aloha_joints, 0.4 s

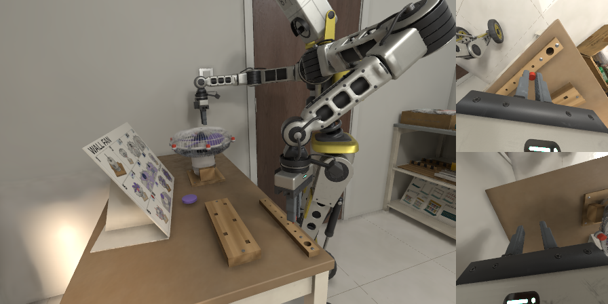R joints 87 5 -88 38 87 -89 -1, 598 -87 197, -1 0 -100, -56 83 0, 32. L joints 77 126 -119 117 78 -51 -29, 111 518 60, 0 0 -100, 38 92 0, 14. Torso joints 471. Base. Camera 101 1026 371, 30 -91 -28, -95 -30 -6
[1.337, 2.195, -2.076, 2.043, 1.355, -0.889, -0.503, 0.12, 1.522, 0.081, -1.529, 0.657, 1.515, -1.562, -0.023, 0.29, 0.471, 0.000, 0.000, 0.000]

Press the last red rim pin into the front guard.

[1.378, 2.080, -1.905, 2.215, 1.327, -1.113, 0.026, 0.00, 1.522, 0.081, -1.529, 0.657, 1.515, -1.562, -0.023, 0.29, 0.471, 0.000, 0.000, 0.000]
